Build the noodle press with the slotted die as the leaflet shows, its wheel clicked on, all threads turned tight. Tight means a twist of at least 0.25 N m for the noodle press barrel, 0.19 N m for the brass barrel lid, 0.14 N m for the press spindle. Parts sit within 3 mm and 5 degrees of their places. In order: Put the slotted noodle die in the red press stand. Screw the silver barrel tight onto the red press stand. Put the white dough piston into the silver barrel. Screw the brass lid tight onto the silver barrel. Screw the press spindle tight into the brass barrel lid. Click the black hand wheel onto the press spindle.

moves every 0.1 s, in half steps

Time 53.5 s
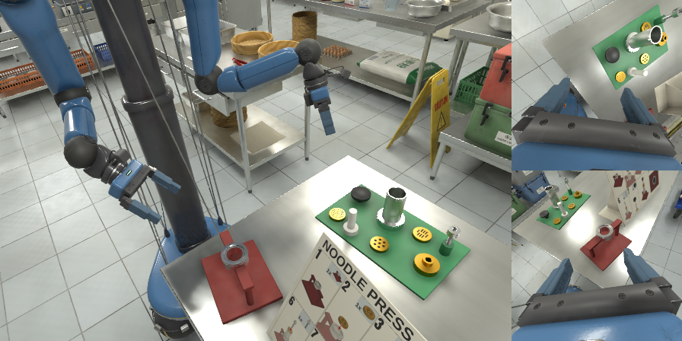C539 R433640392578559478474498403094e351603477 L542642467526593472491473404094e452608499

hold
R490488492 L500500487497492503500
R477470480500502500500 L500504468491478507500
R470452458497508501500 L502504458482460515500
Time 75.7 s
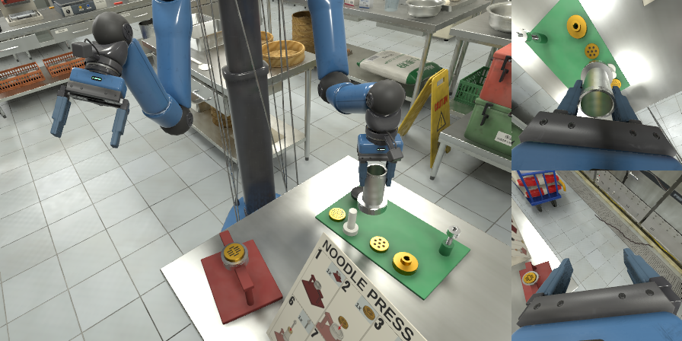C539 R408583381480562424407465496094e429618460 L559646407502600491401503516052e548617486

L417438469482516498500
L414442468484516499500
L412444467483516500500
L410446467485518501500
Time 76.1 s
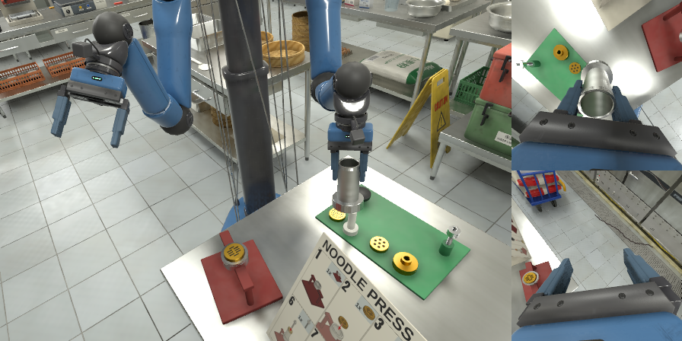C539 R408583381480562424407465496094e429618460 L540634400501598478404507527052e542616483

L409448469489518501500
R499498502 L409450469491518501500
L407454468495516502500
L407454468497516503500
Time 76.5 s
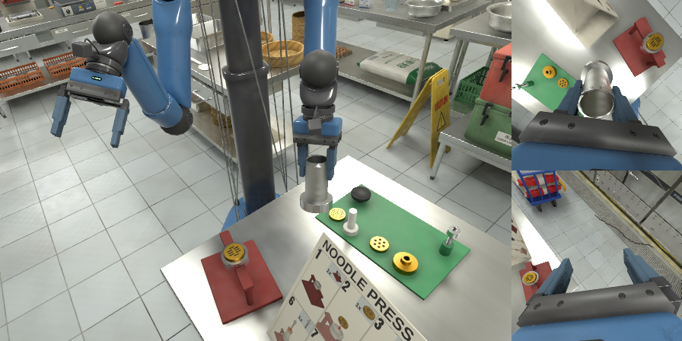C539 R408583381480562424407465496094e429618460 L519624392497596474408508539052e534611475

L407456470497518501500
L407458470500518500500
L407460470504516499500
L407462470509516499500
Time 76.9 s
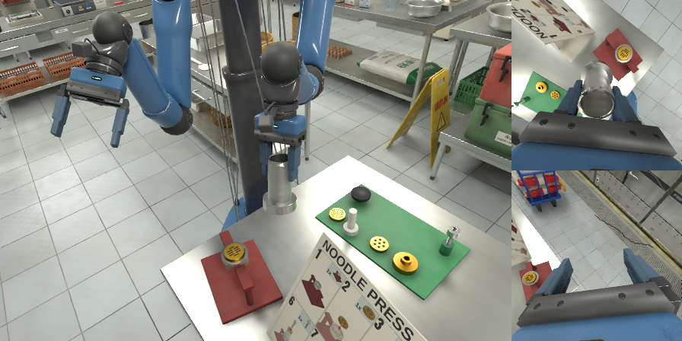C539 R408583381480562424407465496094e429618460 L498616385494597477414507551052e524602465

L409466471516516497500
L412468472522514493500
L429476478524510491500
L445482483524506491500
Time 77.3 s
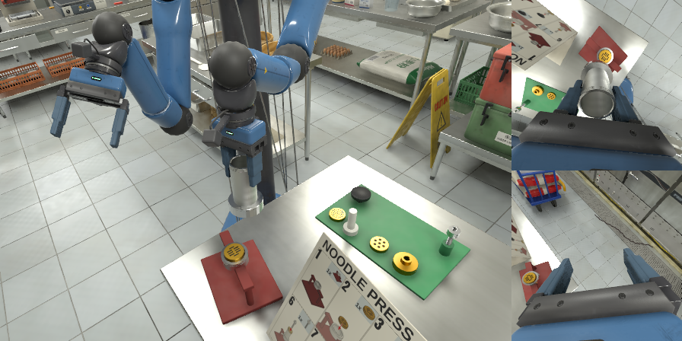C539 R408583381480562424407465496094e429618460 L480611379498600495420501560052e512582453

L450488480515502493500
L448492473505502498500
L459500477
L481506487
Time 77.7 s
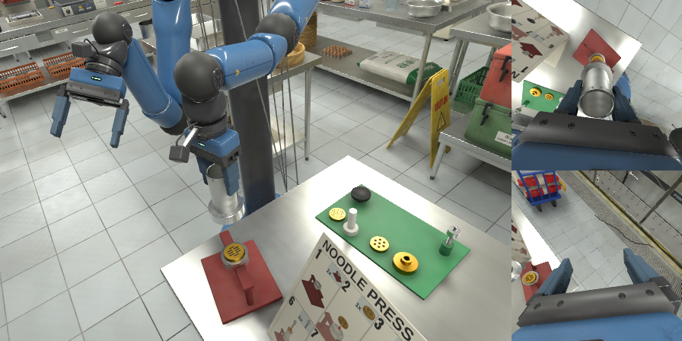C539 R408583381480562424407465496094e429618460 L470611374500600500421500561052e505562446

L496506494
hold
hold
hold
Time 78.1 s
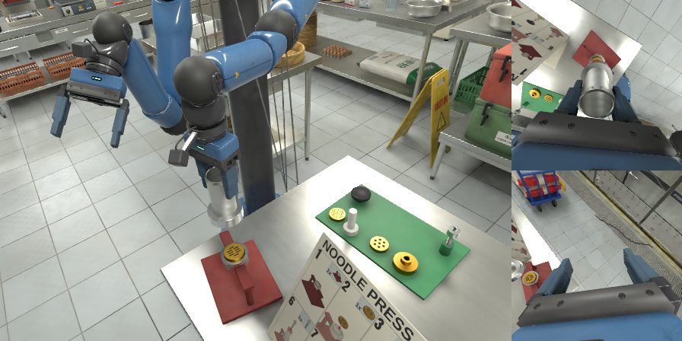C539 R408583381480562424407465496094e429618460 L470612373500600500421500561052e504560446

hold
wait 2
L499494504
hold
hold
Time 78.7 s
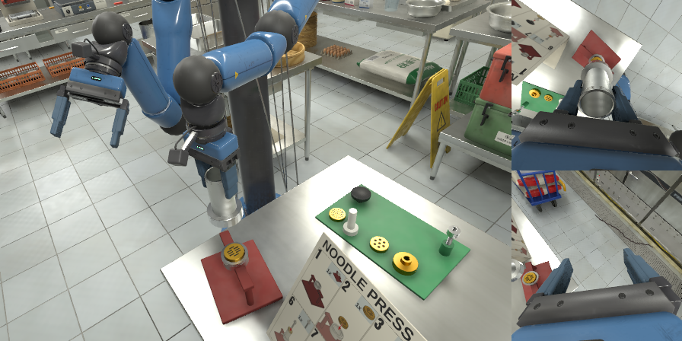C539 R408583381480562424407465496094e429618460 L470612374500600500421500561052e504561446

hold
R499504502 L501500503
R499516502e500518500 L502510501e500514500
R501530503e499534497 L500526500e499528497
R501540503e500542500 L500538500e498538499
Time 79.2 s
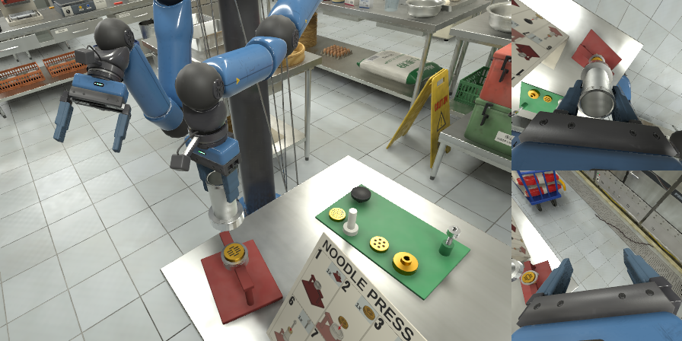C539 R408587381480562424407465496094e429622460 L470616374500600500421500561052e504564446

R500548500e503546510 L500546500e500542500
R499548502e502544511 L499544502e500542500
R501538503e499540502 L499534502e498538499
R501536503e500540500 L499530502e498536499
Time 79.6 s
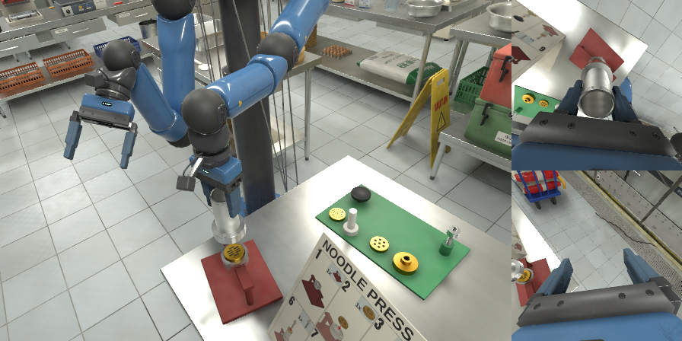C539 R408597381480562424407465496094e429632462 L470627373500600500421500561052e504573446

R501538503e500540500 L501532503e500538500
R499536502e499538497 L501532503e500538500
R499534502e499538497 L500532500e498536499
R499536502e498538499 L500532500e498536499
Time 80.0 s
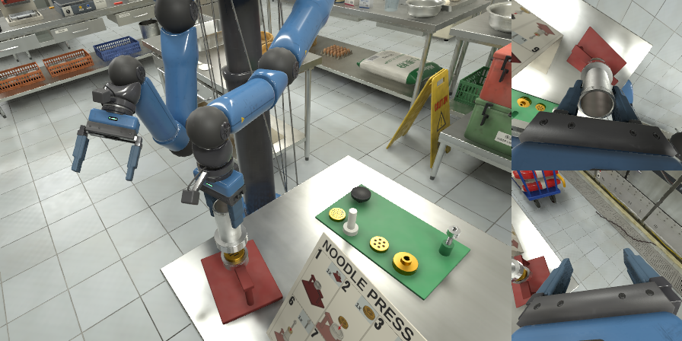C539 R408606381480562424407465496094e429641461 L470635373500600500421500561052e504582446

R501538503e500540500 L499534502e498538499
R501532503e498538493 L499528502e498538499
R501518503e496526486 L499514502e498528499
hold
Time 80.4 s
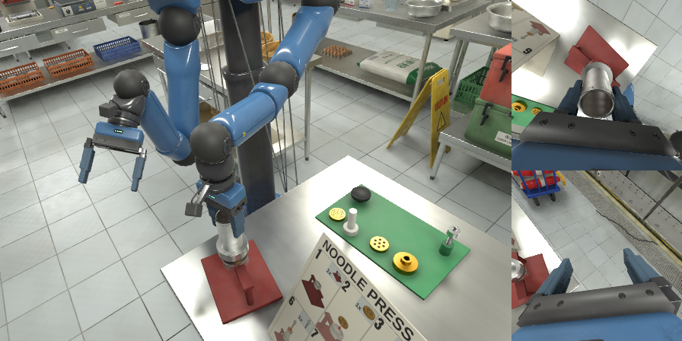C539 R408613381480562424407465496094e429648460 L470642373500600500421500561052e504590446

R499498502
hold
hold
hold
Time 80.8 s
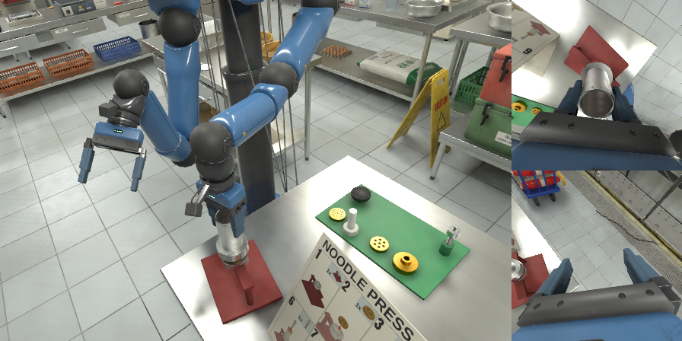C539 R408613381480562424407465496094e429648460 L470642374500600500421500561052e504590446

L501508503
L503518503
L503520503
L499516502
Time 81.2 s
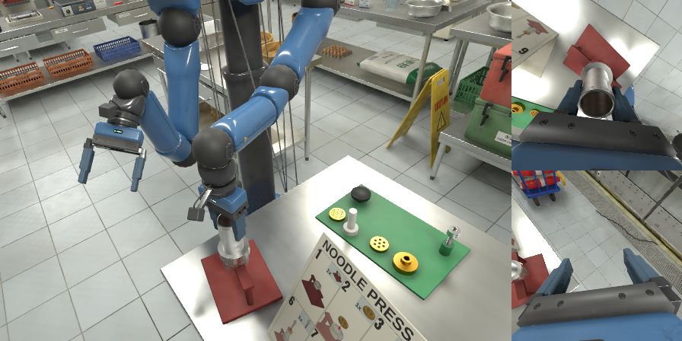C539 R408613381480562424407465496094e429648460 L470646374500600500421500561052e505592446

L499512502
L499506502
hold
hold
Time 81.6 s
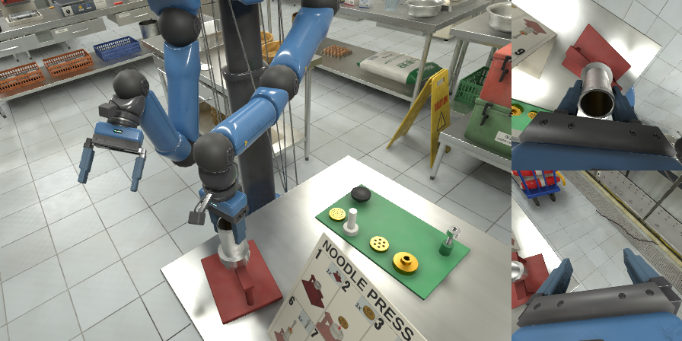C539 R408613381480562424407465496094e429648460 L470648374500600500421500561052e505592446

L501500503501546498500
L501500503501592498500
L501500503501608498500
L501500503498608499500
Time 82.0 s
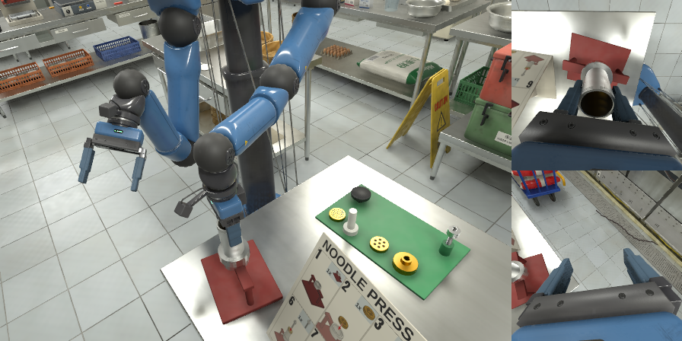C539 R408613381480562424407465496094e429648460 L470648374500600500465500594052e504592446

L501500503498608499500
L501500503498608499500
L501500503498608499500
L501500503498608499500
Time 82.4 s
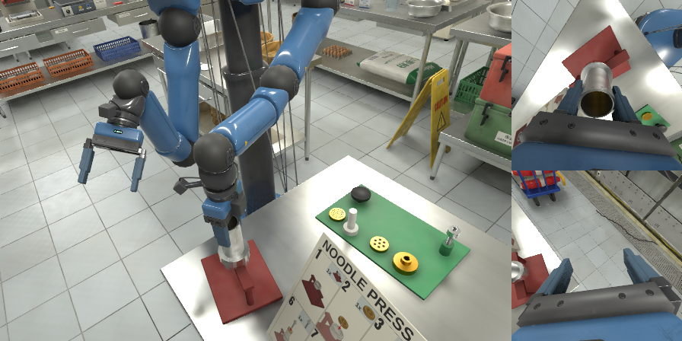C539 R408613381480562424407465496094e429648460 L470648374500600500546500589052e505592446

L501500503498610499500
L501500503498610499500
L501500503498608499500
L501500503498608499500
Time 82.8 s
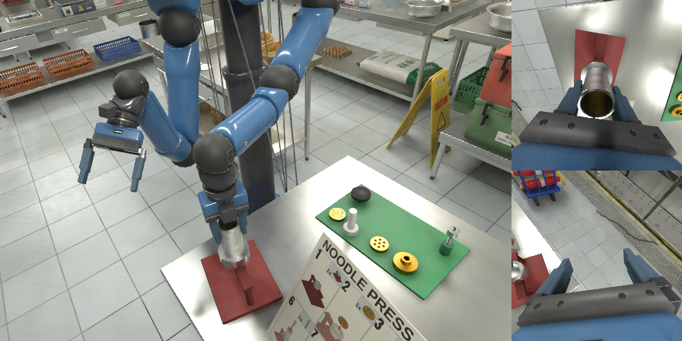C539 R408613381480562424407465496094e429648460 L470648374500600500597500525052e505592446

L501500503499608502500
L501500503499608502500
L501500503499608502500
L501500503499608502500
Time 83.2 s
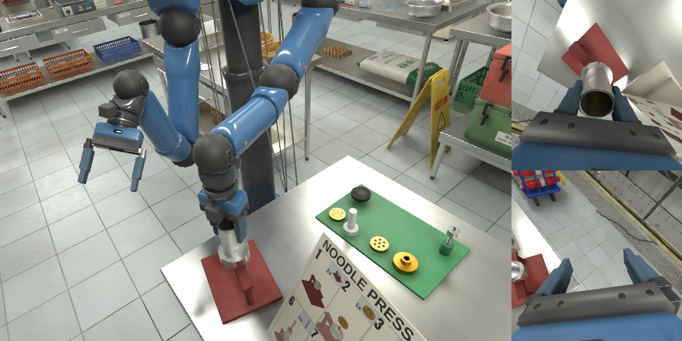C539 R408613381480562424407465496094e429648460 L470648374500600500584500445052e504592446

L501500503499610502500
L501500503499610502500
L501500503499608502500
L501500503500608500500
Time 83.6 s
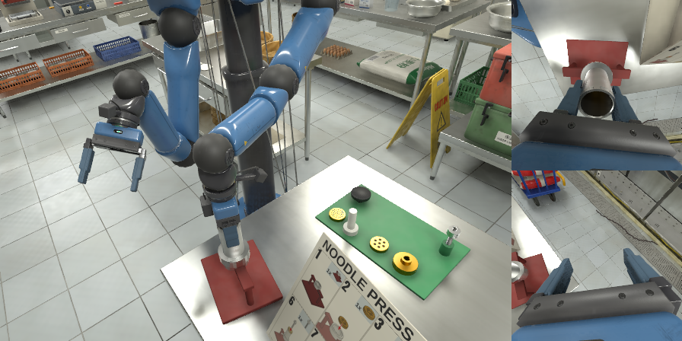C539 R408613381480562424407465496094e429648460 L470648374500600500515500401052e504592446

L501500503500608500500
L501500503500608500500
L501500503502608501500
L501500503502608501500
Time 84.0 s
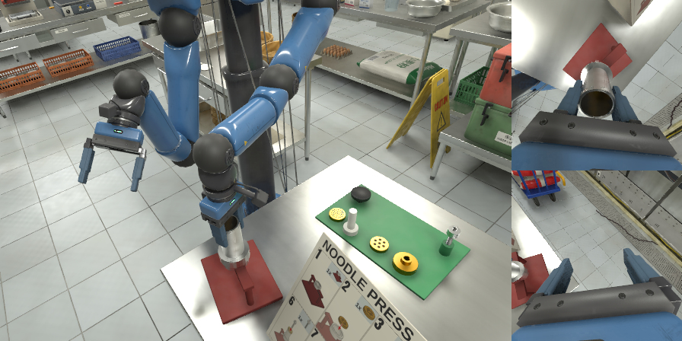C539 R408613381480562424407465496094e429648460 L470648374500600500437500423052e504592446

L501500503500608500500
L501504503500602500512
L501504503500562500500
L501504503500520500500
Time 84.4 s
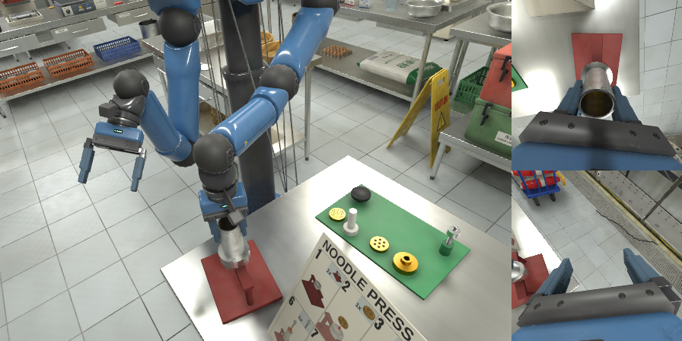C539 R408613381480562424407465496094e429648460 L470649374500600500402500480052e504592446

hold
hold
L501500503500500500500
hold
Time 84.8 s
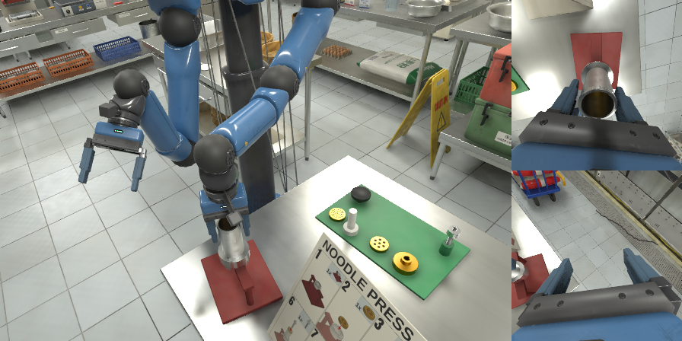C539 R408613381480562424407465496094e429648460 L470649374500600500402500482064e505593446

hold
hold
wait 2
L501500498
hold
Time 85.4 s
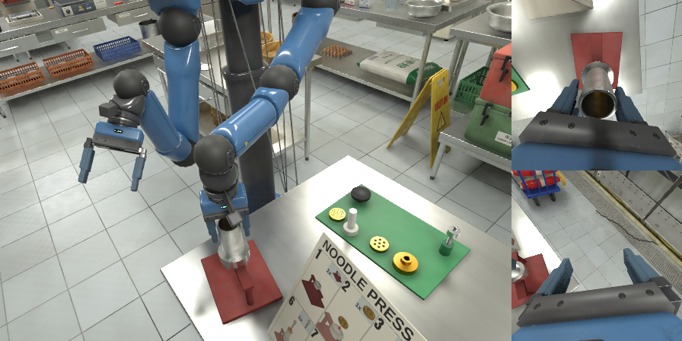C539 R408613381480562424407465496094e429648460 L470649374500600500402500482064e505592446

hold
hold
L500498500500456500500
L500498500500414500500
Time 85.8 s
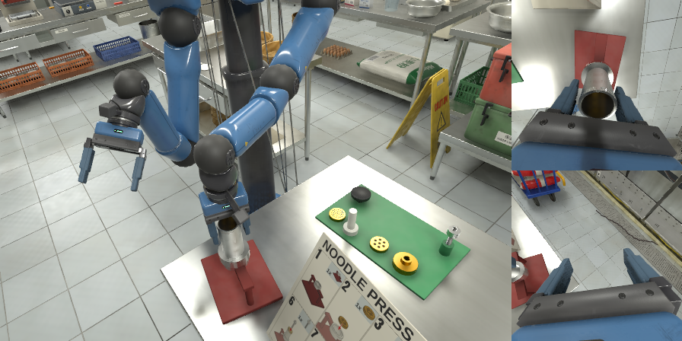C539 R408613381480562424407465496094e429648460 L470649374500600500409500460064e505592446

L500500500500400500500
L500500500500398500500
L500498500500398500500
L499498502500400500500
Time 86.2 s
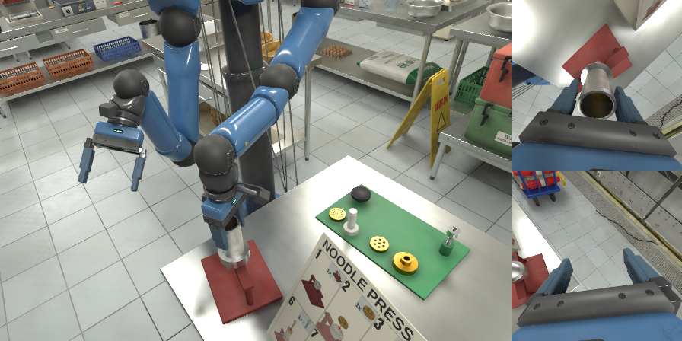C539 R408613381480562424407465496094e429648460 L470649374500600500463500407064e505591446

L499500502500400500500
L500500500500400500500
L500500500500398500500
L500498500500398500500
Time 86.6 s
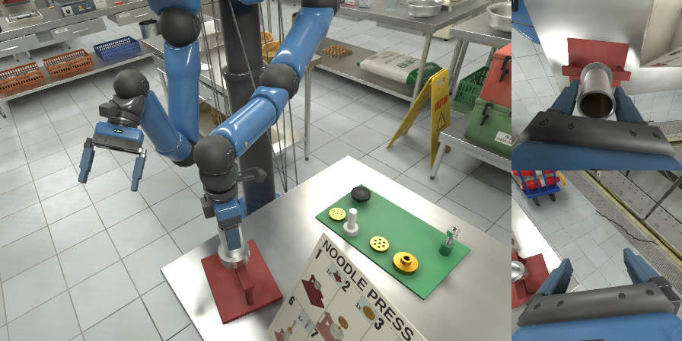C539 R408613381480562424407465496094e429648460 L470649374500600500539500408064e505591446

L500498500500400500500
L500500500500400500500
L499500502500398500500
L499498502499398502500
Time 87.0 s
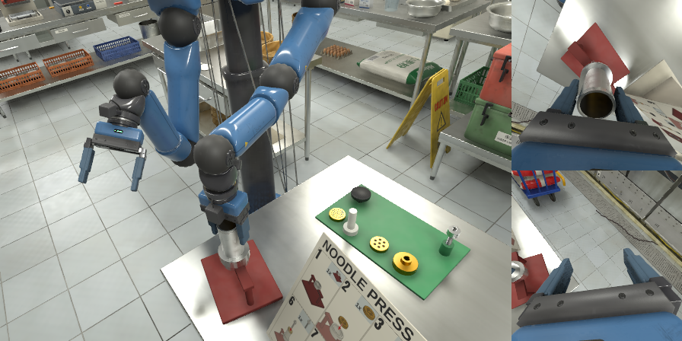C539 R408613381480562424407465496094e429648460 L470649374500600500592500462064e504591446

L500500500499400502500
L502500501500400500500
L502500501500400500500
L500500500500400500500
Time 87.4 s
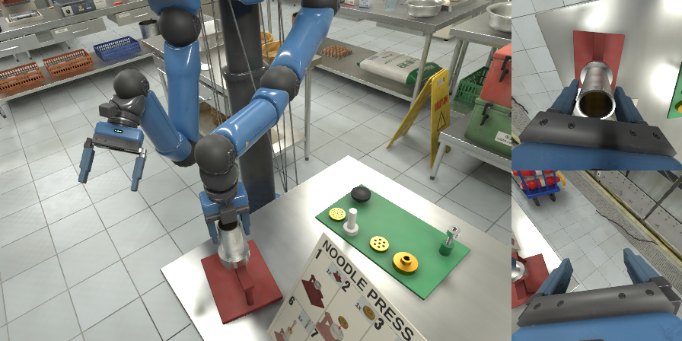C539 R408613381480562424407465496094e429648460 L470649374500600499593500537064e505593446

L500500500500400500500
L499498502500398500500
L499500502500398500500
L500500500500400500500
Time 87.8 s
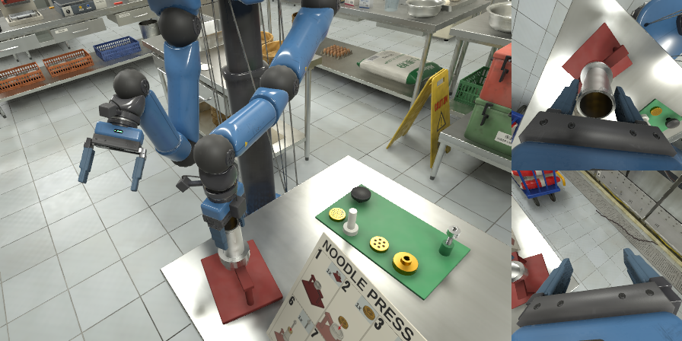C539 R408613381480562424407465496094e429648460 L470649374500600500540500592064e504593446

L500498500500400500500
L500498500499398502500
L500500500499398502500
L502500501500400500500
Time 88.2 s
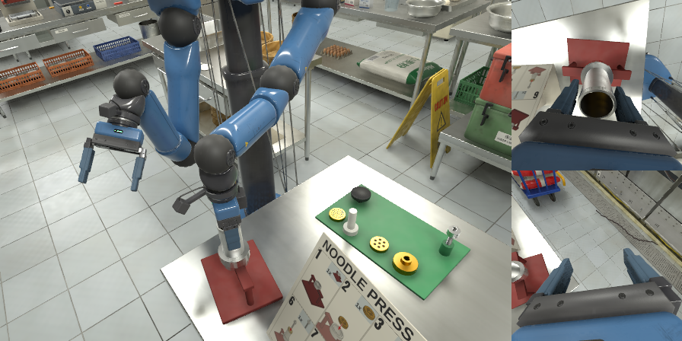C539 R408613381480562424407465496094e429648460 L470649374500600500464500593064e505593446

L502498501500400500500
L500498500500406500500
L499500502500442500500
L499500502500480500500
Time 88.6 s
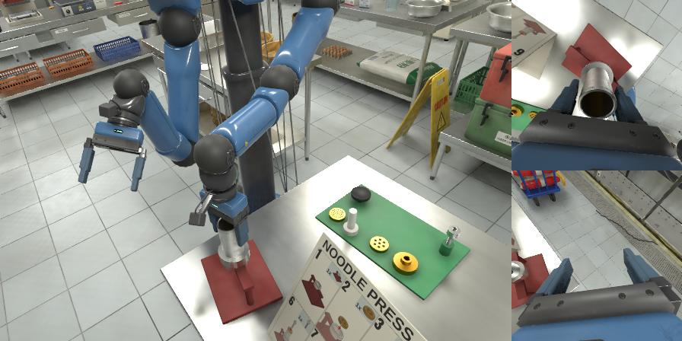C539 R408613381480562424407465496094e429648460 L470649374500600500420500560064e505592446

L500500500
L500498500500502500477
hold
L500500500500500500500
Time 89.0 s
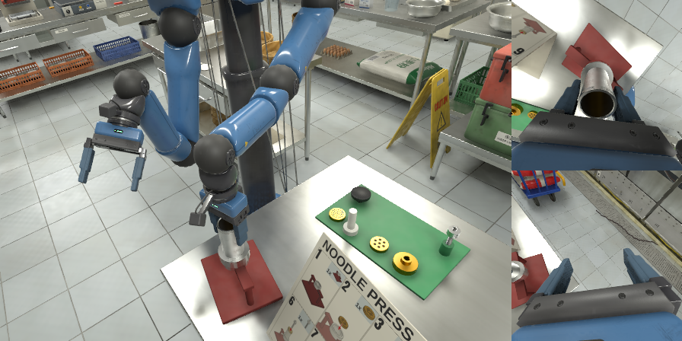C539 R408613381480562424407465496094e429648460 L470649374500600500421500561053e505592446

hold
hold
hold
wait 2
L502500501500546500500
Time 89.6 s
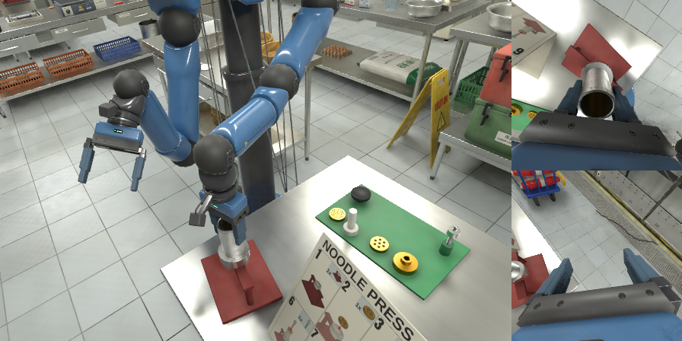C539 R408613381480562424407465496094e429648460 L470649374500600500420500560052e504592446

L502500501500594500500
L502500501500608500500
L502500501500608500500
L502500501500608500500
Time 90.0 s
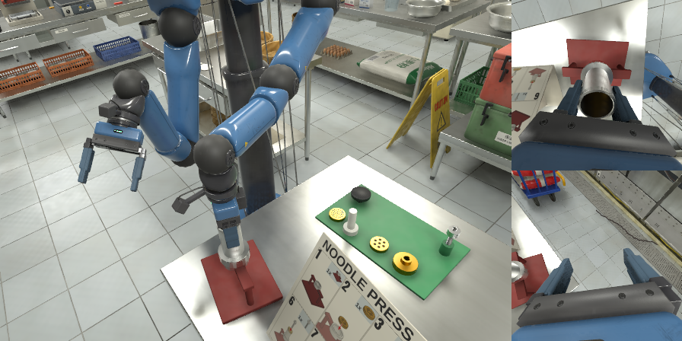C539 R408613381480562424407465496094e429648460 L470649374500600500485500599052e505592446

L502500501500608500500
L502500501500608500500
L502500501500608500500
L502500501500610500500
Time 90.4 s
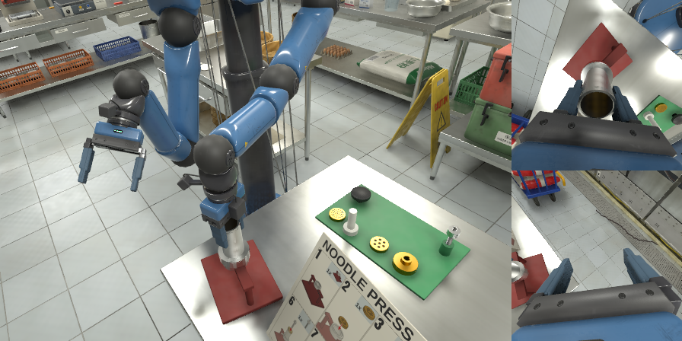C539 R408613381480562424407465496094e429648460 L470649374500600500563500577052e505592446

L502500501500610500500
L502500501500608500500
L502500501500608500500
L502500501500608500500
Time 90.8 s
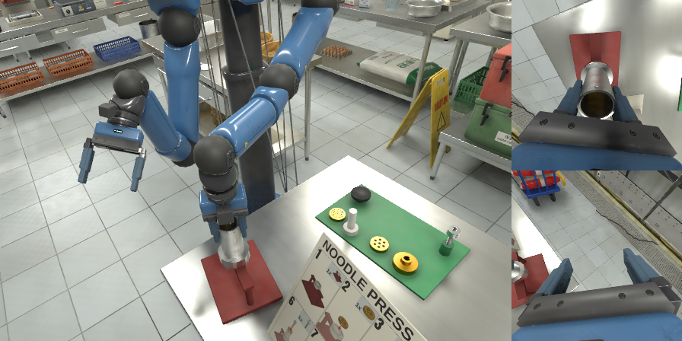C539 R408613381480562424407465496094e429648460 L470649374500600500600500505052e504591446

L502500501500608500500
L502500501500608500500
L502500501500608500500
L502500501500610500500
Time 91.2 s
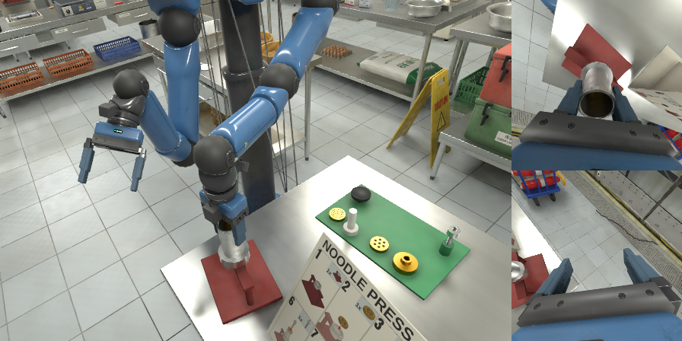C539 R408613381480562424407465496094e429648460 L470649374500600500571500429052e504591446

L502500501500610500500
L502500501500608500500
L502500501500608500500
L502500501500608500500
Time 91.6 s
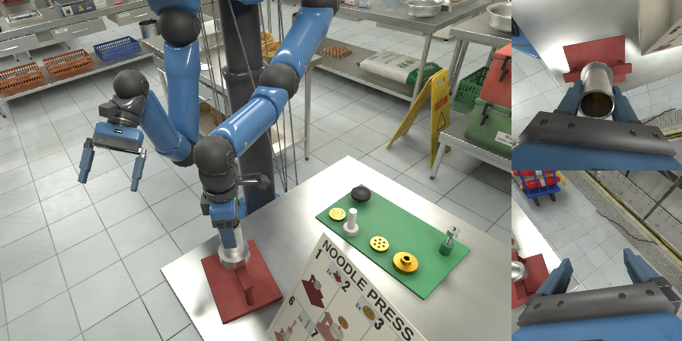C539 R408613381480562424407465496094e429648460 L470649374500600500494500400052e504591446

L502500501500608500500
L502500501500608500500
L502500501500610500500
L502500501500610500500
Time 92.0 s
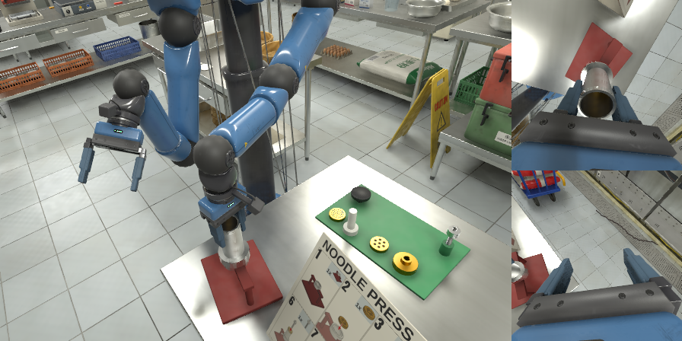C539 R408613381480562424407465496094e429648460 L470649374500600500422500438052e504591446

L502500501500600500512
L502500501500562500500
hold
L502500501500502500500
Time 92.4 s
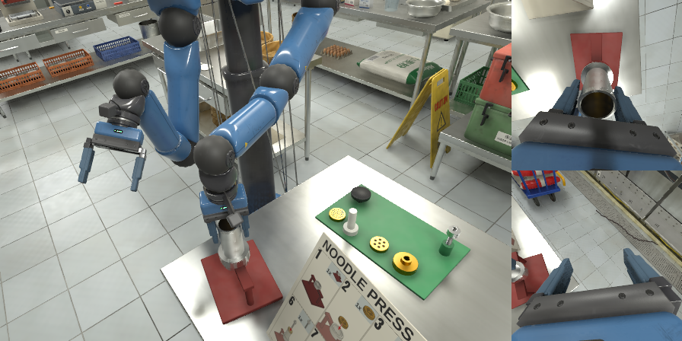C539 R408613381480562424407465496094e429648460 L470650374500600500402500481064e505592446

hold
hold
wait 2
L500498500500454500500
L500498500500408500500
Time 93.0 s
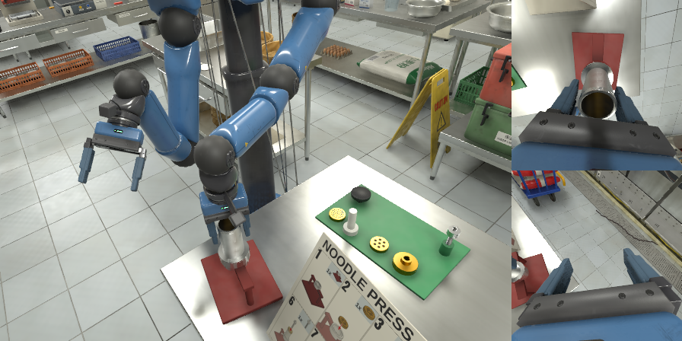C539 R408613381480562424407465496094e429648460 L470650374500600500405500467064e505592446

L500498500500392500500
L499498502500392500500
L499500502500392500500
L500500500500392500500
